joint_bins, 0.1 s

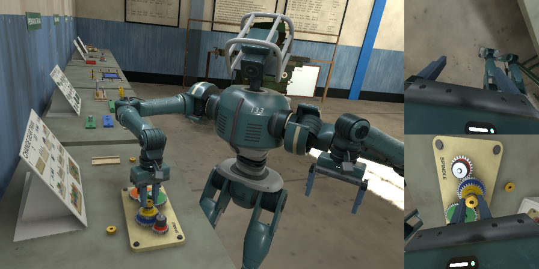R joints 86 29 -88 94 -94 90 -6, 476 -101 88, 1 -1 -100, 95 -33 1, 27. L joints 148 95 -122 132 -75 113 -139, 272 373 208, -1 0 -100, 0 -100 0, 110. Torso joints 397. Base. Camera 1051 427 607, -80 -50 -34, -56 82 10

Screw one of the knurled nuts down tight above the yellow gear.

128 128 129 128 128 128 162 37 128 128 128 128 128 128 128 255 128 128 128 128
